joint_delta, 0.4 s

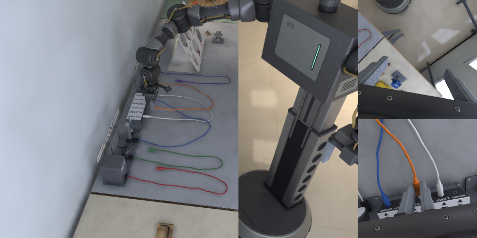R joints 71 45 -97 72 -67 -6 154, 538 -423 930, 0 0 -100, 60 80 0, 11. L joints -18 134 21 114 -68 36 136, 417 453 1332, 0 0 -100, 0 100 0, 110. Torso joints 919. Camera 993 658 1956, -35 -63 -69, -87 48 0

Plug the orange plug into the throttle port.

R482462496431523509472489
